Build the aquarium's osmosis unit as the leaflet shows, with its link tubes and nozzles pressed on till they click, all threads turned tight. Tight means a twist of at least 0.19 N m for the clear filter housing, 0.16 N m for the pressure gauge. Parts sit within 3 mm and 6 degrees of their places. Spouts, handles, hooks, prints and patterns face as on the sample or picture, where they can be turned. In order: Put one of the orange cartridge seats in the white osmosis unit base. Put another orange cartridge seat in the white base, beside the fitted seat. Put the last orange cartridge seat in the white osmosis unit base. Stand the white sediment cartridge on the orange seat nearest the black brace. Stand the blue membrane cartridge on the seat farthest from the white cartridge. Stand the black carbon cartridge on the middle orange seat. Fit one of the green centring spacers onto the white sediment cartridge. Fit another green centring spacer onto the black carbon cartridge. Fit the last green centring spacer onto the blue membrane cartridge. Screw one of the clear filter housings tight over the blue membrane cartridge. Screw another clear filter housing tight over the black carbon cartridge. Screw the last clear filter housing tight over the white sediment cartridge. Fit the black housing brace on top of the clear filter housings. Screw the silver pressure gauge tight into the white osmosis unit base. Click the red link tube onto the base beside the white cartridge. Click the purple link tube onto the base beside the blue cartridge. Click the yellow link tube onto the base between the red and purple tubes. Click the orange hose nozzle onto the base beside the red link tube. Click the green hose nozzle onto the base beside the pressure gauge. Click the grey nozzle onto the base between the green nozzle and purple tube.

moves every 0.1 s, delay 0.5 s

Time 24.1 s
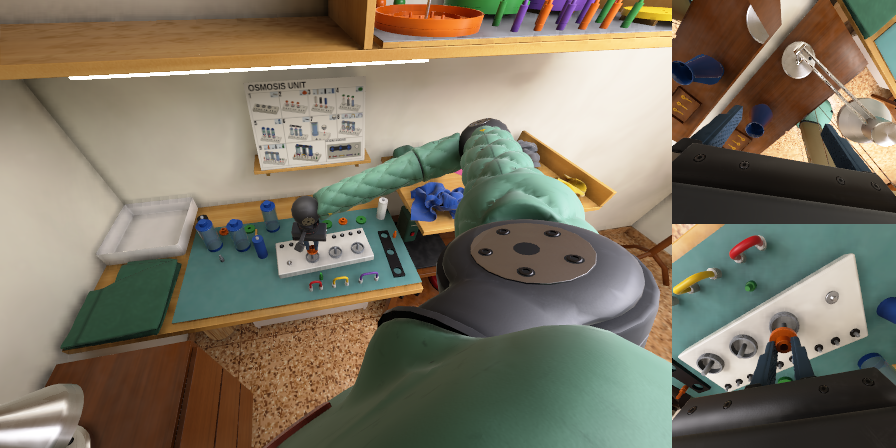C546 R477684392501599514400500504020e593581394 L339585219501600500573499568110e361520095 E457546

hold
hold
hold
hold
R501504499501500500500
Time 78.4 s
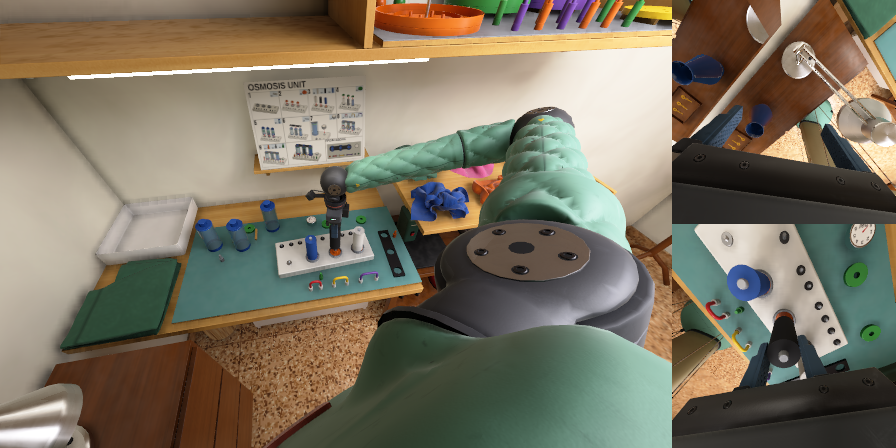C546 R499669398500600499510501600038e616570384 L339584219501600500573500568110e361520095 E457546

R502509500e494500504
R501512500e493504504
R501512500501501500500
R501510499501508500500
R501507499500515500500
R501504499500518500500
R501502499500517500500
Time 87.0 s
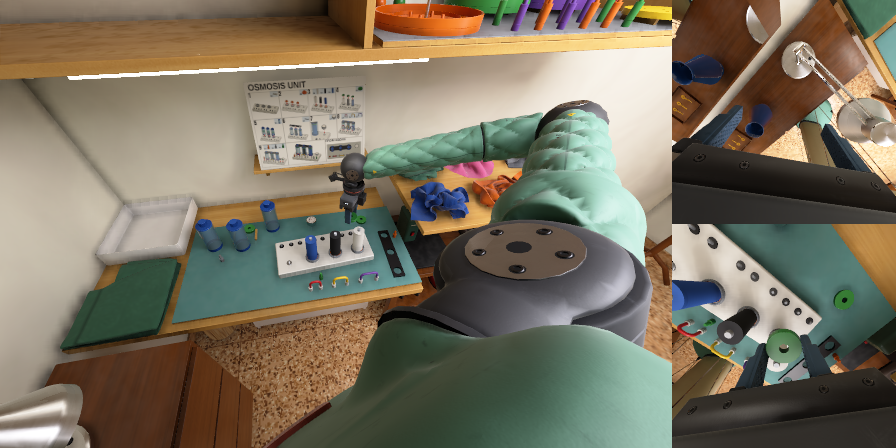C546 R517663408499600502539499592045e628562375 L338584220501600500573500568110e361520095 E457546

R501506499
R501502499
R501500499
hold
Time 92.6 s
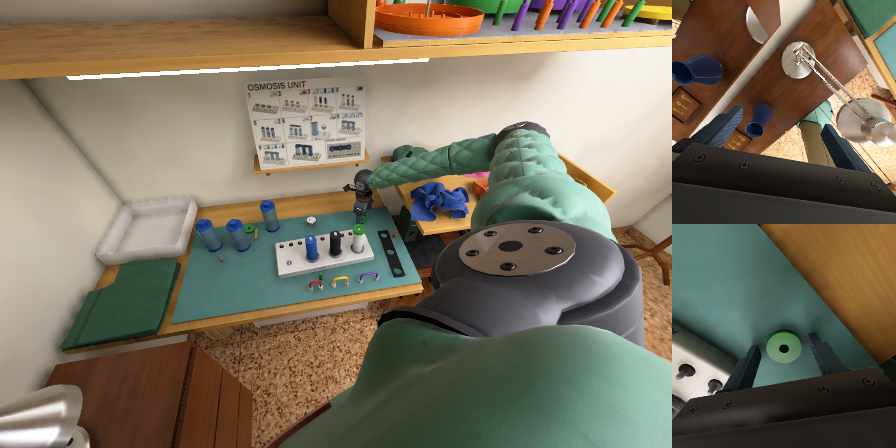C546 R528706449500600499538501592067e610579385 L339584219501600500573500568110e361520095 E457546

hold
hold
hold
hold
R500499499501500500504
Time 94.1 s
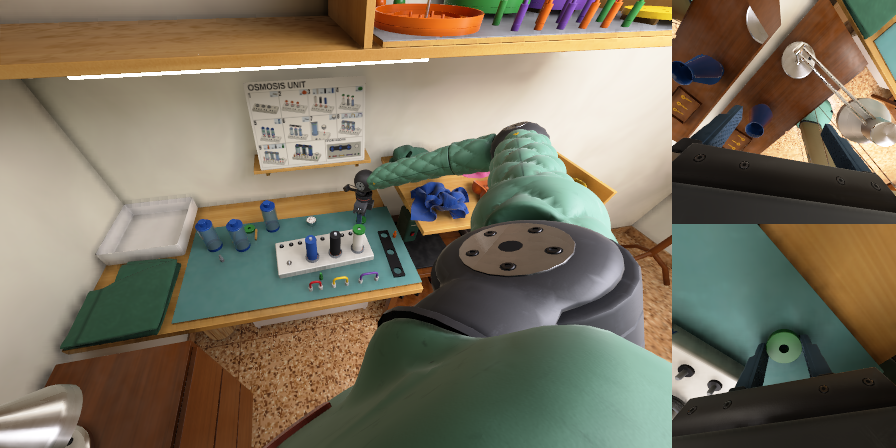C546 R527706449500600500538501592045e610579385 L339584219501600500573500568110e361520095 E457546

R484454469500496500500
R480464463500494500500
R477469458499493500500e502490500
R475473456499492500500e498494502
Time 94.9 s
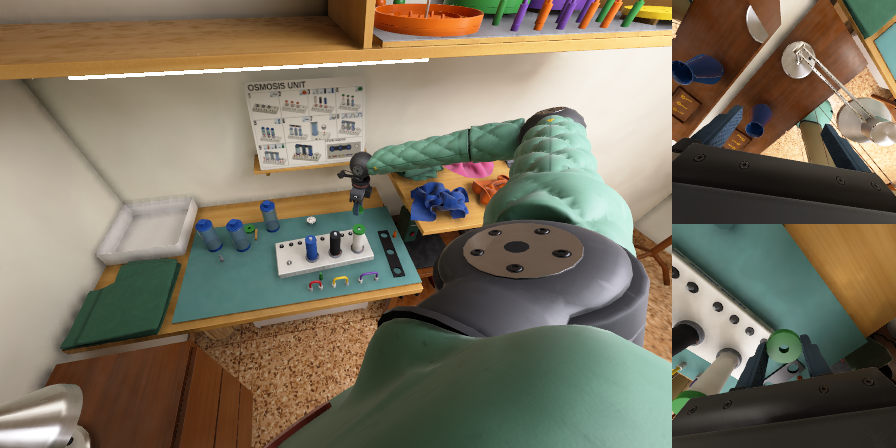C546 R517676431500600500531500595045e621567381 L338584220501600500573500568110e361520095 E457546

R478481459500494500504
R483494468499496500500
R489507479
R494512489
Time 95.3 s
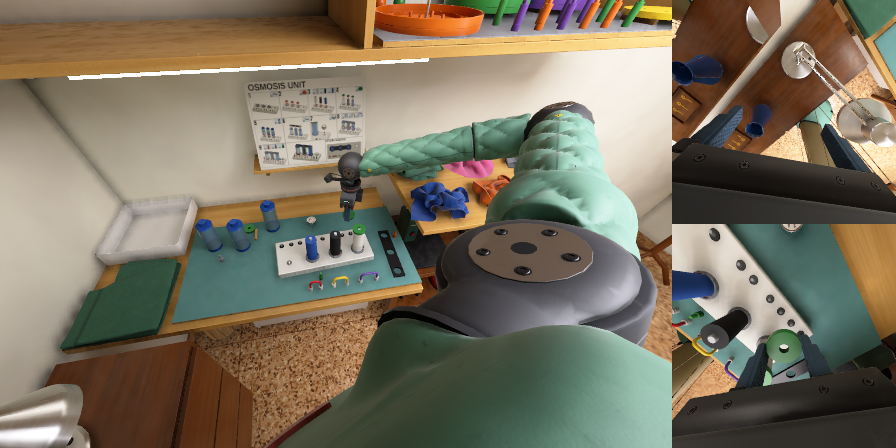C546 R509667415500600500520500598045e621566380 L338584220501600500573500568110e361520095 E457546

R498511495
R501508499
R502504499
hold
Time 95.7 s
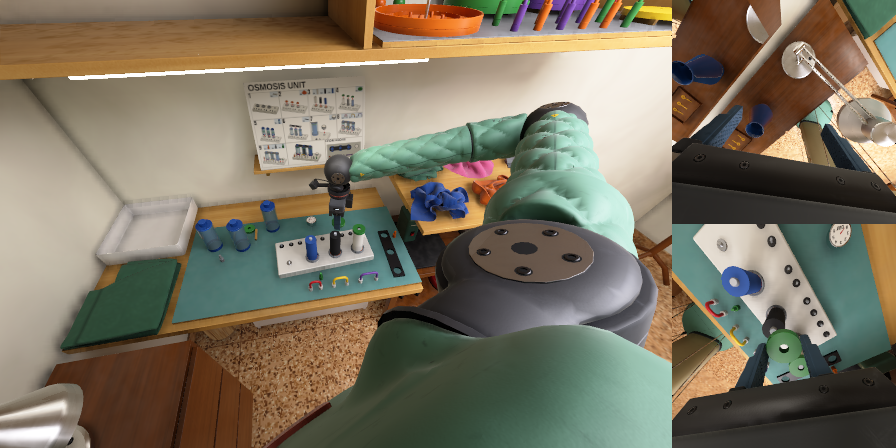C546 R500662400500600500513500599045e618568383 L338584220501600500573500568110e361520095 E457546

R501499499
hold
hold
R500505500
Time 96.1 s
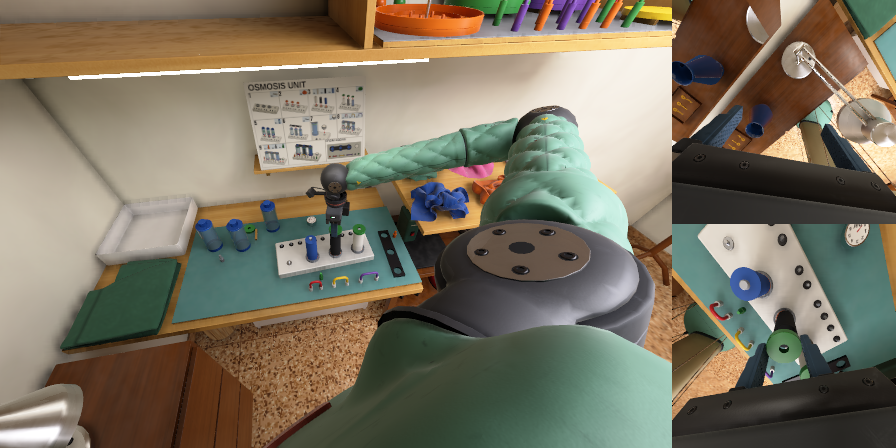C546 R499667397500600499513501599045e617569383 L339584219501600500573500568110e361520095 E457546

R500510501500500499500
R500511501
R500508500
R501504500
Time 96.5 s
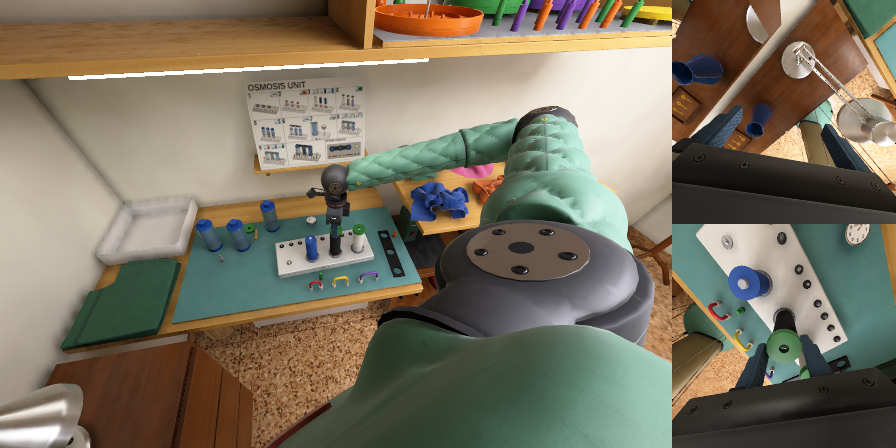C546 R499667398500600499513501599045e617569383 L338584220501600500573500568110e361520095 E457546

R501502499
hold
R501500499
hold
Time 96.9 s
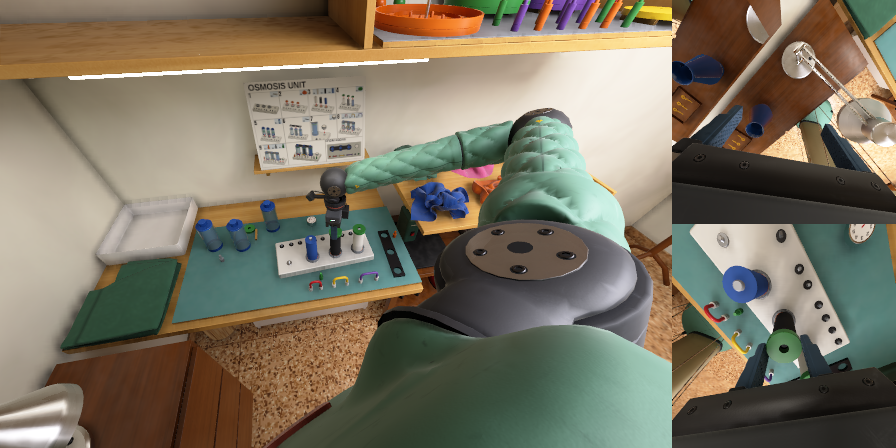C546 R499671398501600499513501599045e615571384 L338584220501600500573500568110e361520095 E457546

hold
R501500500500500500511
hold
hold
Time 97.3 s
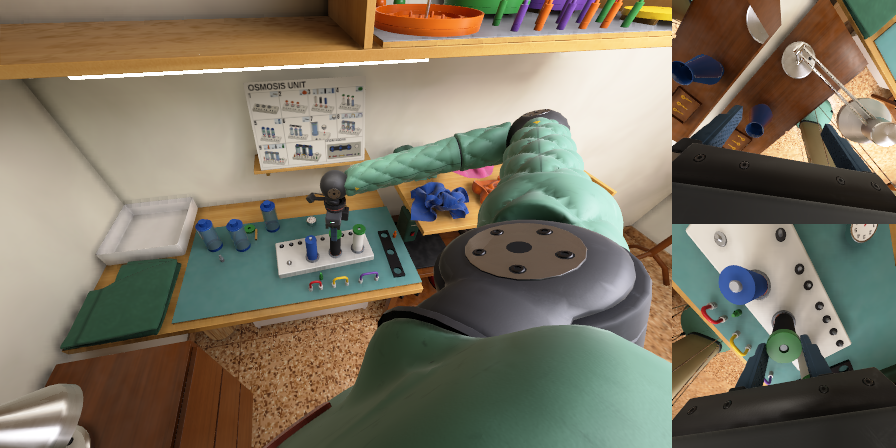C546 R498672398501600499513501599045e615571384 L339584219501600500573500568110e361520095 E457546

hold
hold
hold
hold
R499490500
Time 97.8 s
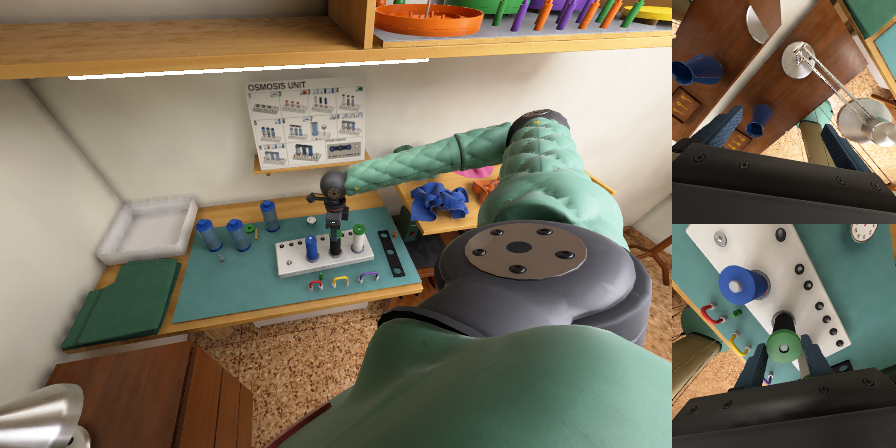C546 R499672398501600499513501599056e615571384 L338584220501600500573500568110e361520095 E457546

R494483502500500500511e494495505
R482484506501502500500e482501511
R468488512501505500500
R457492516500508500500
R452494518500511500500
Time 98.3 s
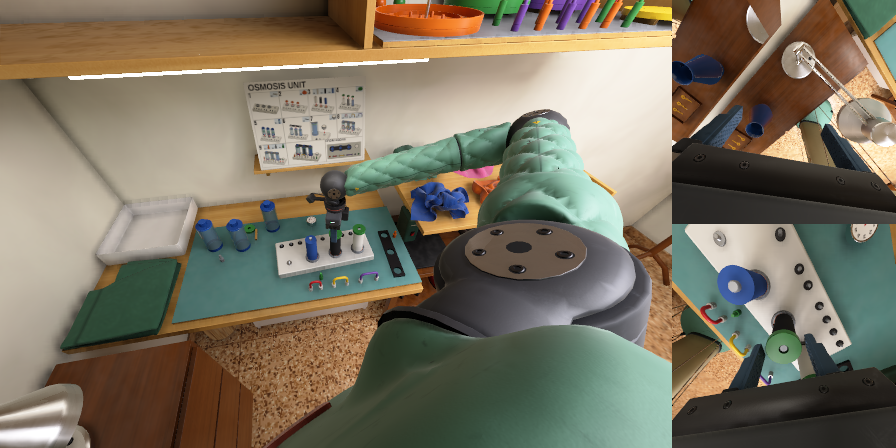C546 R498671398501600499513501599056e615571384 L339584219501600500573500568110e361520095 E457546

R449495519500513500500
R450495519500514500500
R451494519501514501500e450511517
R450494519501515501500
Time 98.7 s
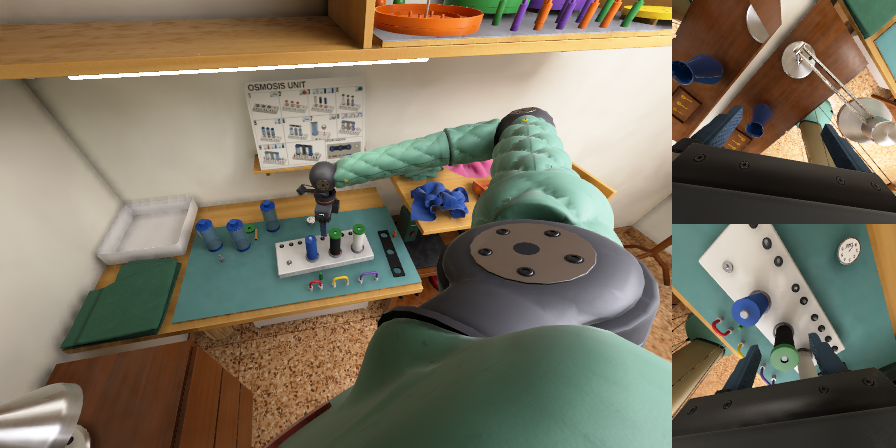C546 R483665404501600500522500598067e605573390 L338584220501600500573500568110e361520095 E457546

R450494519501516500500
R451496518501516500500
R450495519501515500500
R449495520501515501500
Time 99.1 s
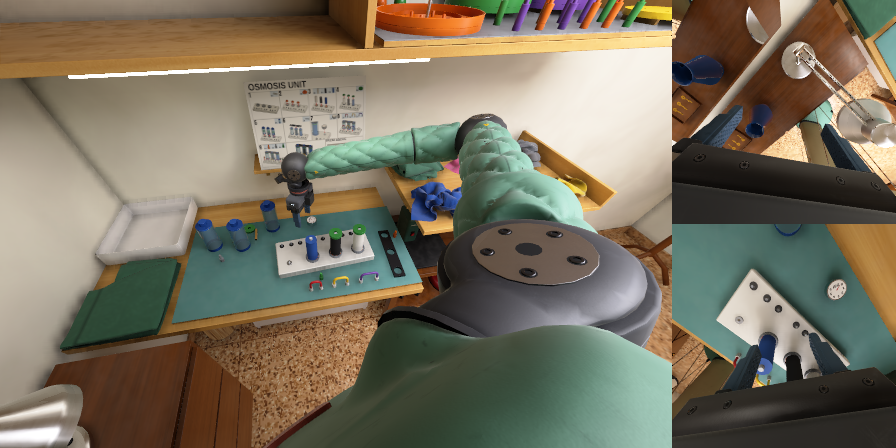C546 R461664412501600500542500591067e586579397 L339584219501600500573500568110e362520094 E457546

R449495520500514501500
R452496520500513501500
R451498520501512500500e440504501
R453504519501510500500
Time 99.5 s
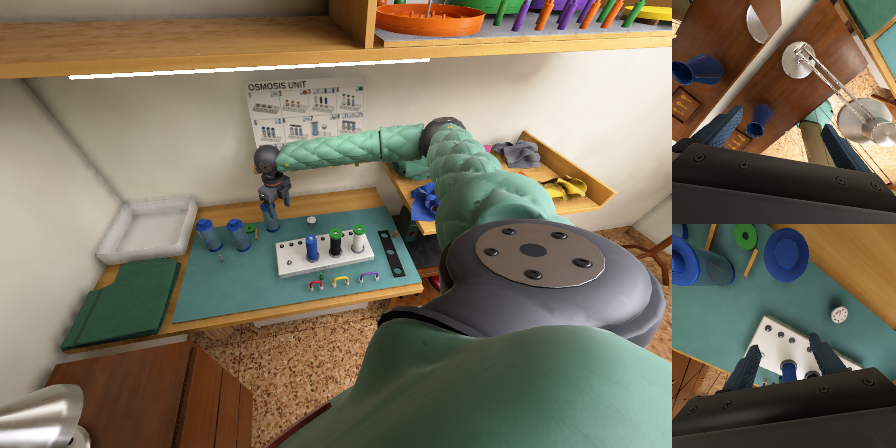C546 R442663420501600500560500580067e565584402 L339584219501600500573500568110e362519095 E457546

R461517515501507501500
R471532512501504501500
R483544508
R494550503
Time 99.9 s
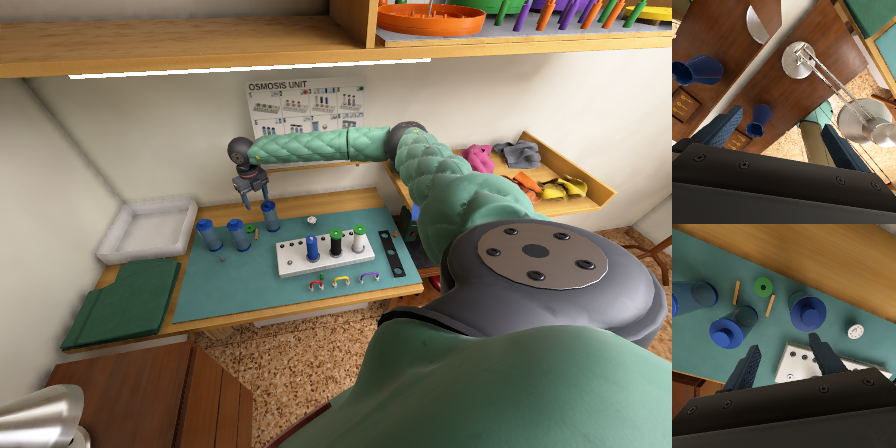C547 R420662428501600499575500567067e543586403 L339584219501600500573500568110e363519094 E457546

R501547501
R503540500
R502525500
R502516499
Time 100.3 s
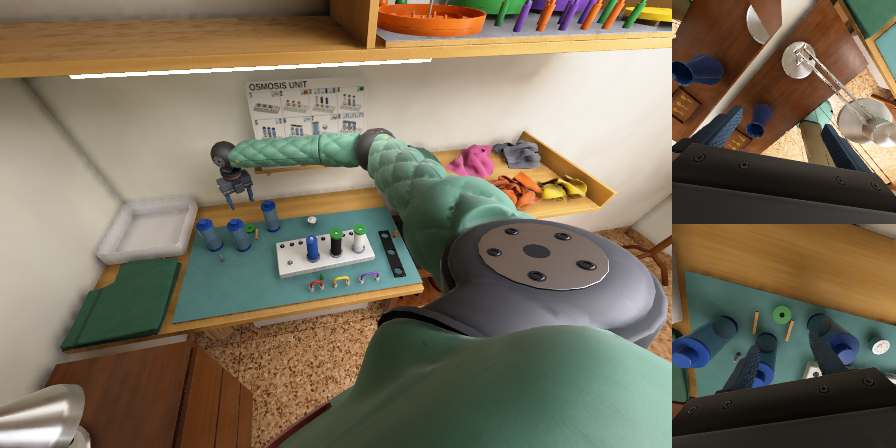C546 R406674434500600500579500561067e526593400 L340585219501600500573499568110e364519094 E457546

R502506500
R502503500
R501501500
hold
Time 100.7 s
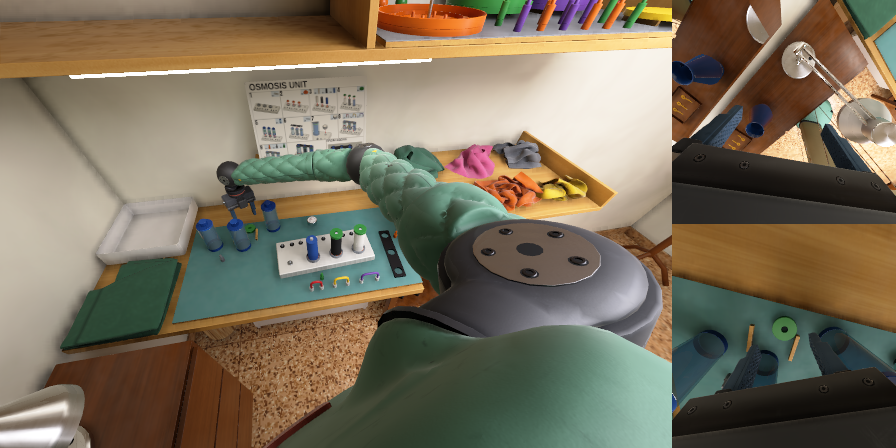C547 R406692434500600500579500561067e522600397 L340584219501600500573500568110e363519094 E457546

hold
hold
hold
hold
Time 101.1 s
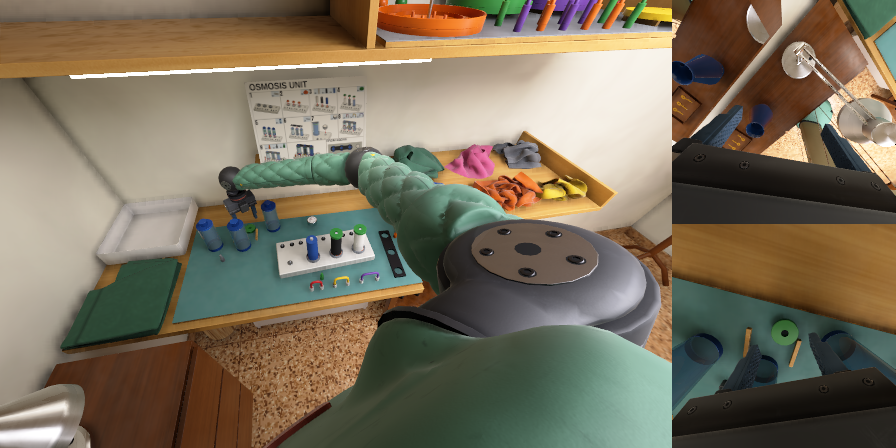C546 R406694434500600500579500561067e522601396 L340584219501600500573499568110e363519094 E457546

R503498500
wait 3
R502507499
R503516499
R503522499
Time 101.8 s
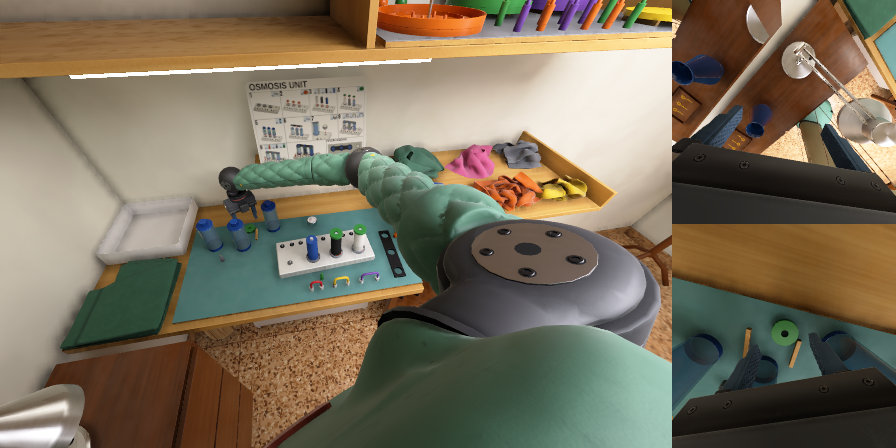C546 R406694434500600500579500561067e522601396 L340585219501600500573499568110e363519094 E457546

R502522500500500500500
R502517500
R502511499
R502505500
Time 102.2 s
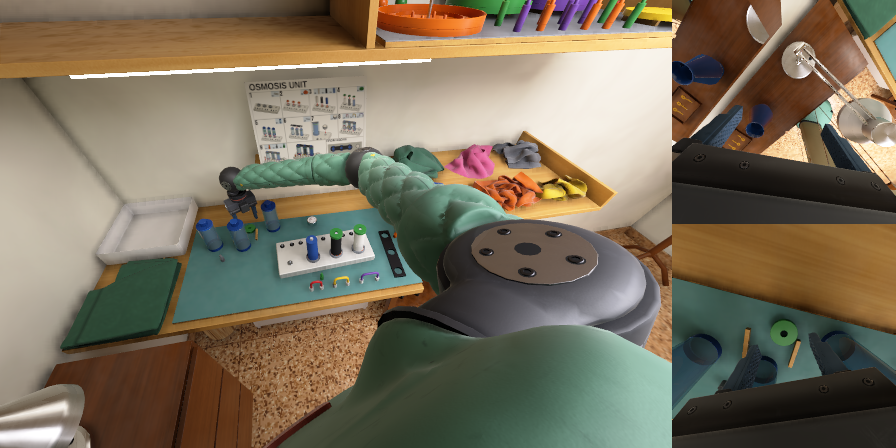C546 R406697434500600500579500561067e522603396 L340584219501600500573499568110e363519094 E457546

hold
R501499500
R501499500500500500471
hold
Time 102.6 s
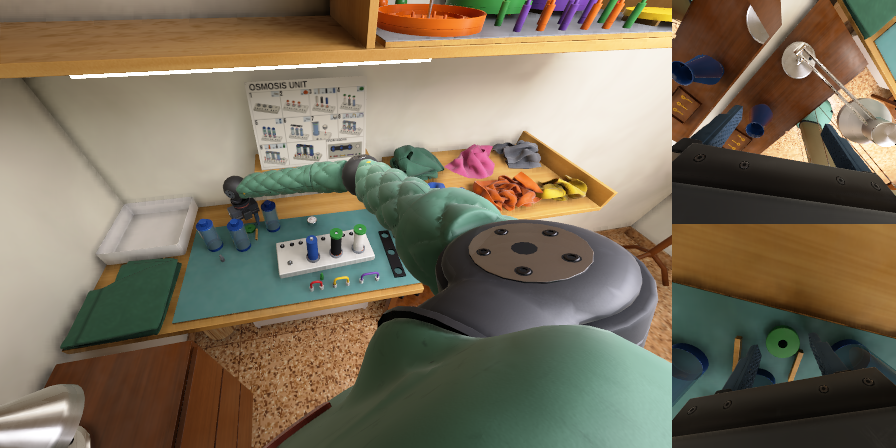C546 R407705434500600500579500561067e520607394 L340585219501600500573499568110e363519094 E457546

hold
hold
hold
hold
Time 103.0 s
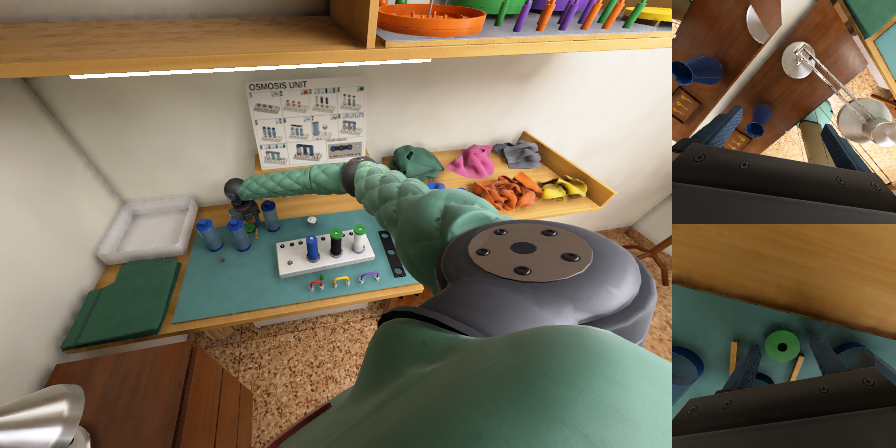C546 R407706434500600500579500561067e519607394 L340584219501600500573499568110e363519094 E457546

hold
hold
hold
hold
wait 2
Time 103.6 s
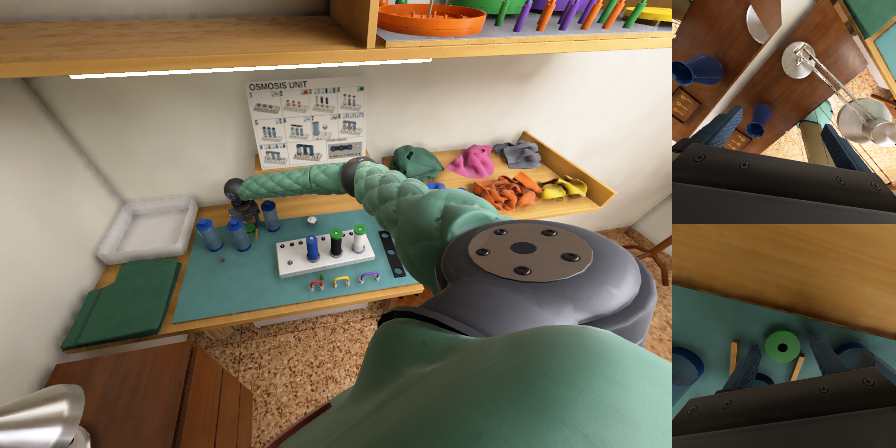C546 R407706434500600500579500561051e519607394 L340584219501600500573499568110e363519094 E457546

R502488499500500500490
R502476499
R504461499
R507451496
R512444494
R517447491
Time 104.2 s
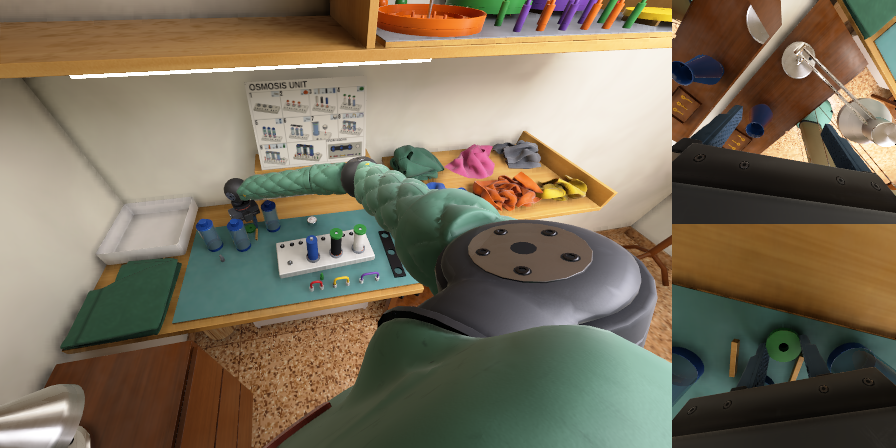C546 R407705434501600500579500561043e520606394 L340585219501600500573499568110e363519094 E457546

R524451487499499500500
R530455483499496500500
R536462480499492500500
R540468478500487500500e538483504
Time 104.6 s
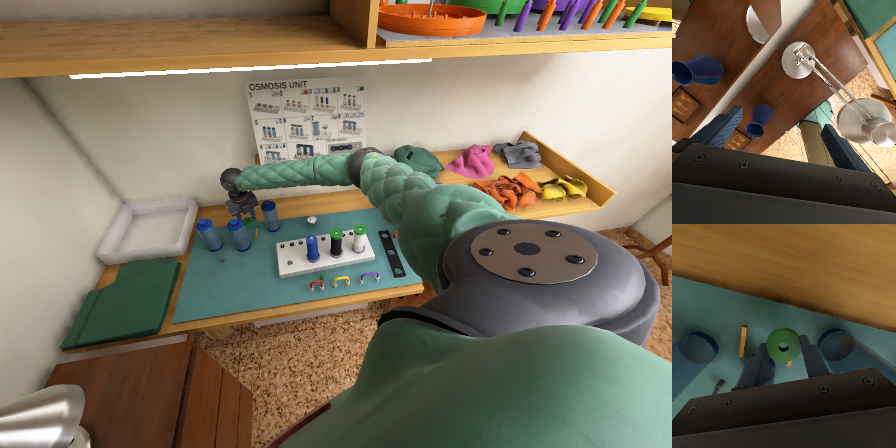C547 R408688433500600501579499561042e528598398 L340585219501600500573499568110e364519094 E457546

R545476475500484500500e540484502
R546482473499482499500e539486500
R548488472499480499500
R548491472499479500500
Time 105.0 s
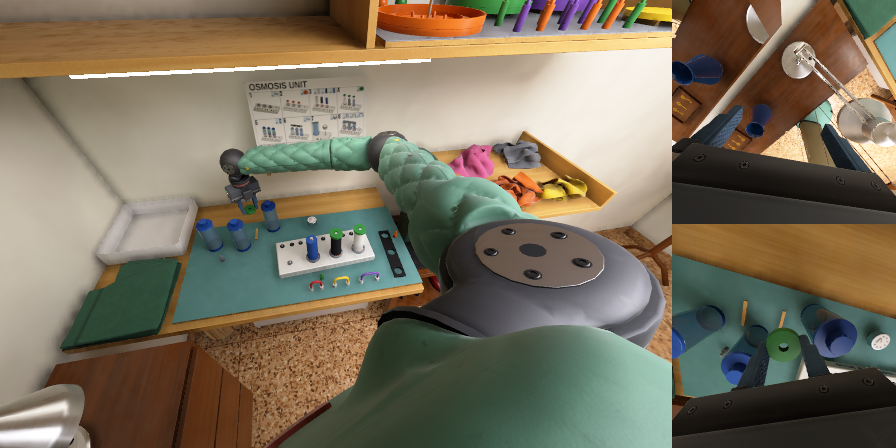C546 R419668427500600501577500564042e544589402 L340584219501600500573499568110e363519094 E457546

R548493473499480500500
R549494472499480499500
R550494471499481499500
R548495472499483500500
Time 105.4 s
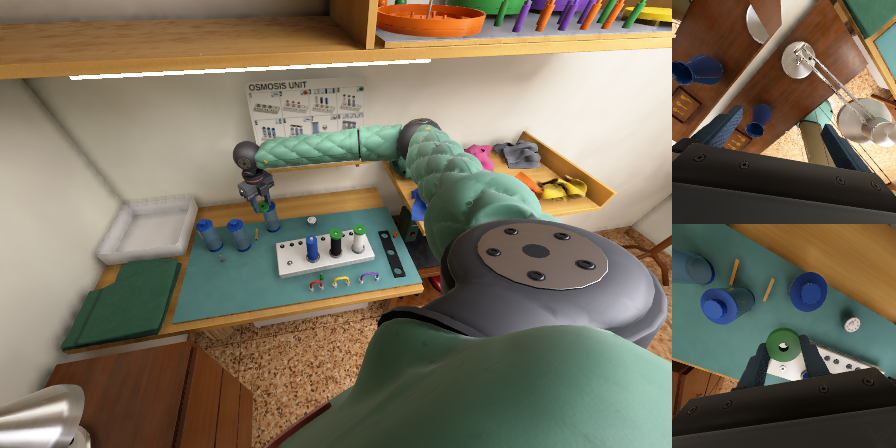C546 R437659416500600501558499581042e564582402 L339584219501600500573499568110e363519094 E457546

R545500474500486500500
R541508477500489499505e531492489
R529519483499494499500
R517525490499498500500
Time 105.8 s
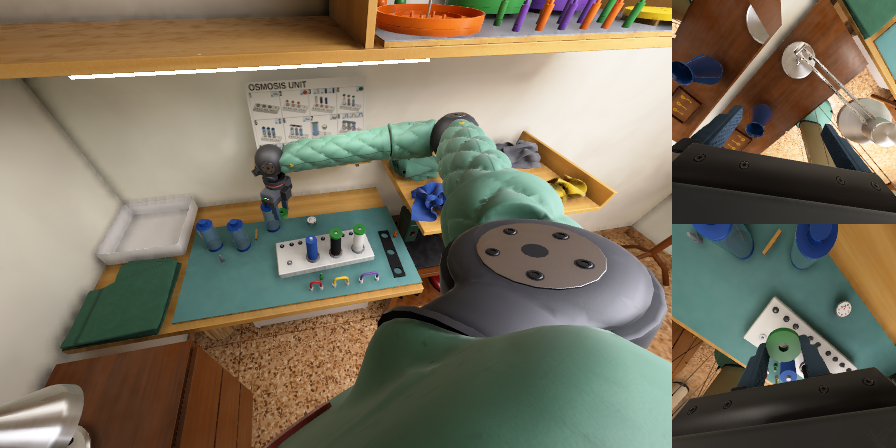C546 R457656404500600501532499595042e584578398 L339584219501600500573499568110e362519094 E457546

R508523495
R503515499
R501507500
R501502499
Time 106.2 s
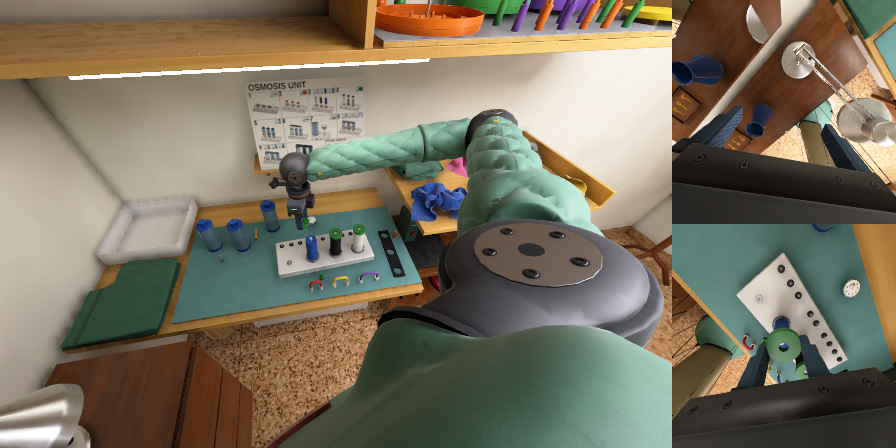C546 R474658394501600501513499599042e598575393 L339585219501600500573499568110e361520095 E457546

R502500499
hold
hold
hold
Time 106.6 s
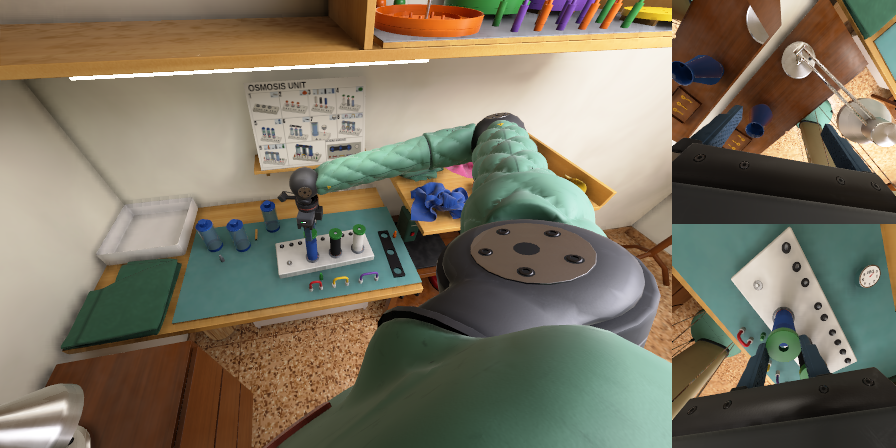C546 R478667392501600500513500599043e599577392 L339585219501600500573499568110e362520095 E457546

hold
hold
R500499499
hold
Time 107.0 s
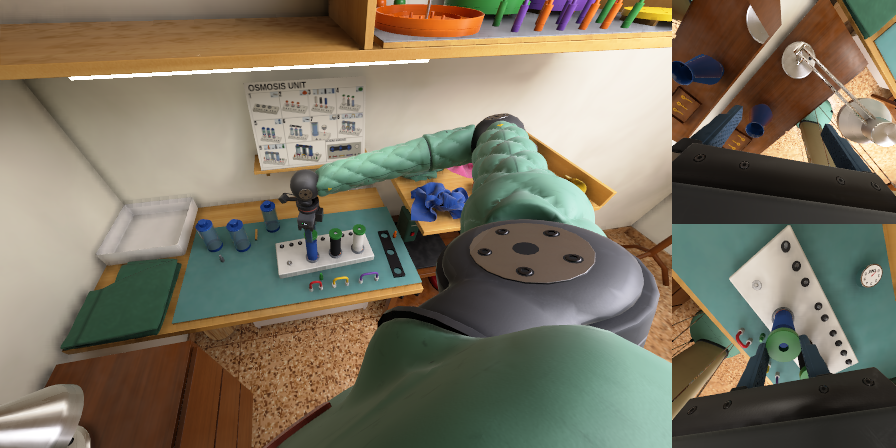C546 R478667392500600500513500599043e599577392 L339585219501600500573500568110e361520095 E457546

hold
hold
R501499500
hold
